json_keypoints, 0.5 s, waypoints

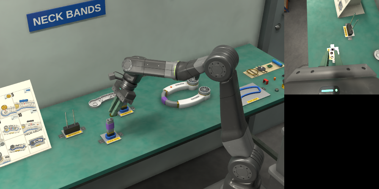R 506 344 943, 3 54 -84, 100 -6 0, 17. Base. Camera -733 936 1974, 71 -42 -57, -51 -86 0
{"arm": {"points": [503.0, 279.2, 1043.9, 488.0, 345.2, 943.2, 524.9, 343.0, 943.0]}, "base": [0.0, 0.0, 0.000]}

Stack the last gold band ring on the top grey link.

{"arm": {"points": [512.1, 295.6, 1039.1, 502.0, 361.5, 938.8, 522.4, 361.3, 938.6]}}
